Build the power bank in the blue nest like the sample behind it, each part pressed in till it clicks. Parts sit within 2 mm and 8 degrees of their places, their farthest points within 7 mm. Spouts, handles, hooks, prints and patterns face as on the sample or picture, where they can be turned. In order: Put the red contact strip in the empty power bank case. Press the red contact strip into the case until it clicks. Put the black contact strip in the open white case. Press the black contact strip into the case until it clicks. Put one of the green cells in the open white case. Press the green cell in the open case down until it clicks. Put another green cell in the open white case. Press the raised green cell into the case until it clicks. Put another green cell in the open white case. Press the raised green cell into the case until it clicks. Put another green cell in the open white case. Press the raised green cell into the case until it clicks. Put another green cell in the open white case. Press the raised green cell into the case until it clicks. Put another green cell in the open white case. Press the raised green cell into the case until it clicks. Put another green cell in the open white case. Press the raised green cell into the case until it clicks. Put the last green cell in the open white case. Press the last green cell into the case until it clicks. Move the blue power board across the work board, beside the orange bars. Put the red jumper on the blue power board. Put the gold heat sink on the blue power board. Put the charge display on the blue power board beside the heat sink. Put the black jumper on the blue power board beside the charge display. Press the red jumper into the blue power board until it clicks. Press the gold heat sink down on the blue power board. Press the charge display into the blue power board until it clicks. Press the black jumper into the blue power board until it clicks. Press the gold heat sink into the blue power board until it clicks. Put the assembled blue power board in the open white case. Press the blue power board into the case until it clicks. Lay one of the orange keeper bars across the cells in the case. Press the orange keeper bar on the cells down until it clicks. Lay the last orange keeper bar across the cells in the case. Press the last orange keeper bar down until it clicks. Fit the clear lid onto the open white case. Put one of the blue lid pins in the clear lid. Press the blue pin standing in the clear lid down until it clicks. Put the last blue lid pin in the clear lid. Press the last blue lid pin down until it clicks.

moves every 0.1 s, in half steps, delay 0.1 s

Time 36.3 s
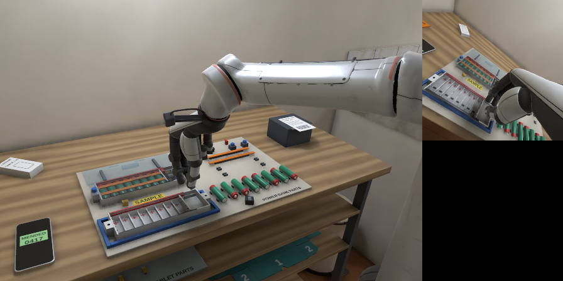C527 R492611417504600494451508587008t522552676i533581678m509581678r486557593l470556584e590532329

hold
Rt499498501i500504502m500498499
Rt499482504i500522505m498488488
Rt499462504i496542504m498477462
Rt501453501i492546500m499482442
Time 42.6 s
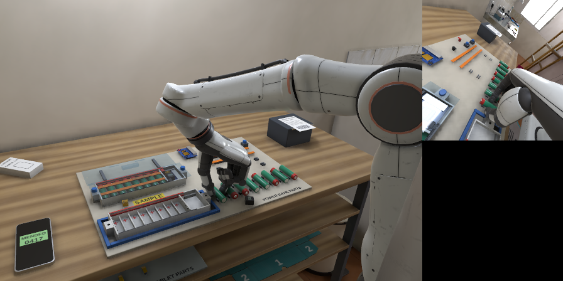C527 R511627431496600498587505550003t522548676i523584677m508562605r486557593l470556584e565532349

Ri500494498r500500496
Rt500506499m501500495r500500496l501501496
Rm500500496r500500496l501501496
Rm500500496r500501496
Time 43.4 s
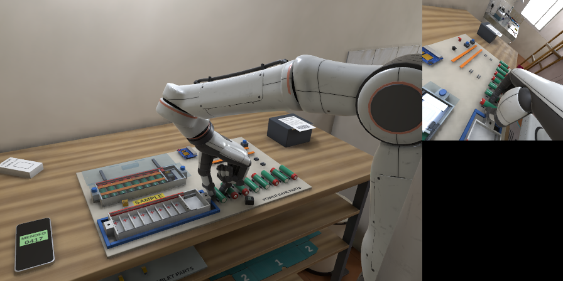C527 R511628431496600497587505550002t522550676i523583677m509562594r486558583l470558575e565532349

R502490499
R501482497t501506498i501493498m500501497r500502498l500501499
R501476497
R502474499
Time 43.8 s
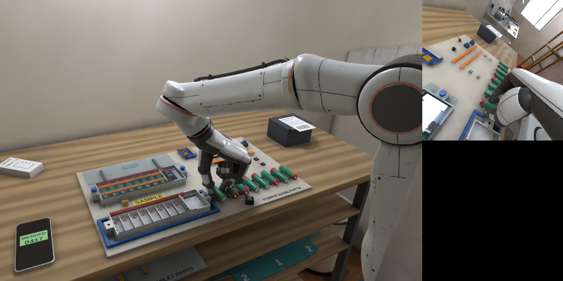C527 R511626431496600497587505550002t521550676i523583677m509563590r486559580l469559573e565532349

R500472500r499502499
R490474491505500496500
R475478479509502490500
R453482464515502484500
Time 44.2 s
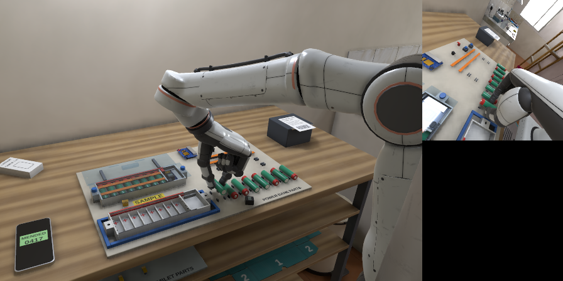C527 R511620431497600499587503550002t522549676i523582677m509564589r485561579l469559572e566532348

R437488455522502479500
R428496447525502476500
R425500446525502474500
R434504452523502477500
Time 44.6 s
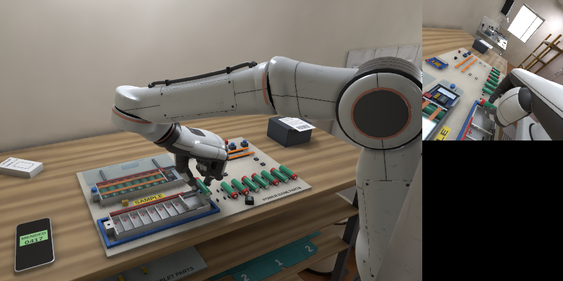C527 R499617422512598514586483547002t522549676i523582677m509564589r485561579l469559572e555535349

R448508461518502481500
R465510472510502488500
R480512486506500494500
R494506496
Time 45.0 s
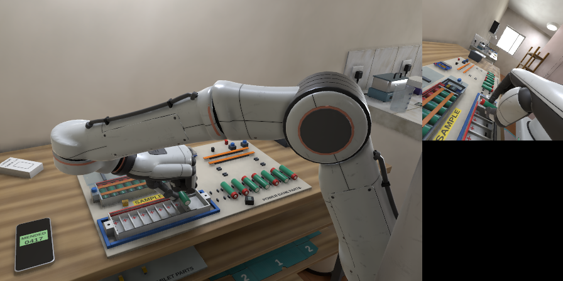C527 R487618414527592528583463542002t522549676i523582677m509564589r485561579l469559572e539541350

hold
R502498499t500507498
hold
R502500499
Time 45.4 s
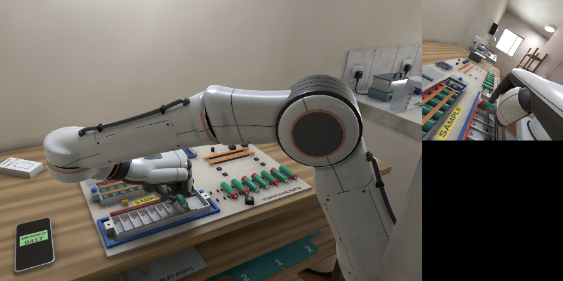C527 R486619414527592529583462542002t521549676i523582677m509564589r485561579l469559572e538541350

R504506501499502503500
R506510500499504503500
R506512500
R504510499
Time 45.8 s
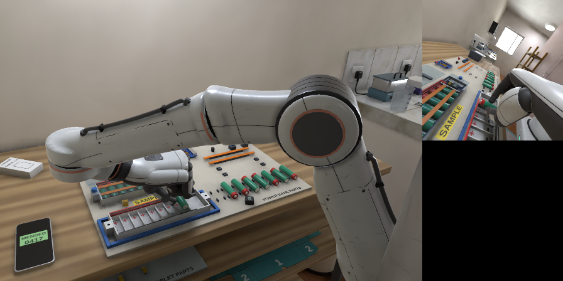C527 R487621414527592528584463541002t521549675i523582677m509564589r485561579l469559572e538541350

R503508497
R502504495
R501504497492500496500
R501504502487500494500
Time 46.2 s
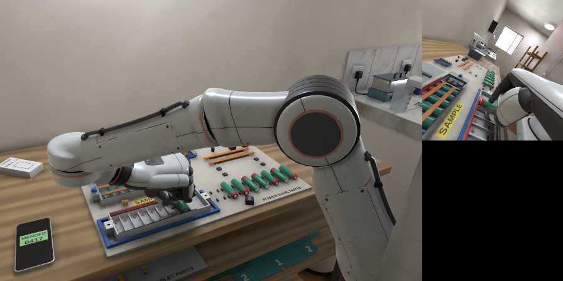C527 R487623413527592528584463541002t521549675i523582677m509564589r485561579l469559572e538541350

R501506504492500495500
R501504502t501505499i501496499
Rt500502500i500499500
Rt500499500i500501500
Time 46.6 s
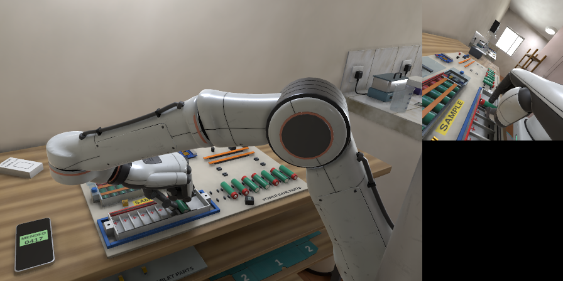C527 R487624413530593522582463543002t521549676i523582677m509564589r485561579l469559572e536543351

Rt500499500
Rt500498500i500502500
hold
Rt500498500i499502500m500500503r500499502l500499502
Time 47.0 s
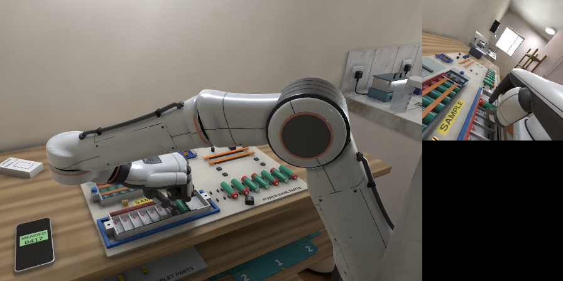C527 R487624414530593522582463543006t521547676i523585677m509564589r485561579l469559572e536543351

Rt500498500i499503500m500499507r500498506l501497504
Rt500497501i499503501m500499505r501495507l501497508
Ri499503501m500499509r500498508l500499505
Rm500501506r500500505l501500503
